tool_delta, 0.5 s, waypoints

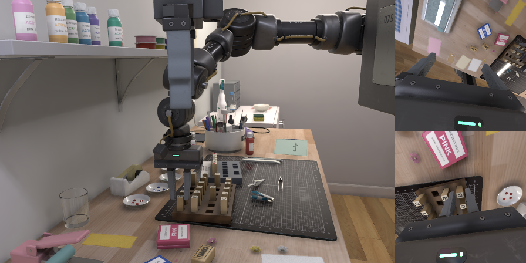R -50 323 749, 0 100 0, -98 0 18, 24. L -16 35 377, 0 100 0, 1 0 100, 110. Base. Camera 1106, 0 22 98, 100 2 0

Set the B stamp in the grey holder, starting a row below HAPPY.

R499500518500500500486 L500500500 B500500500
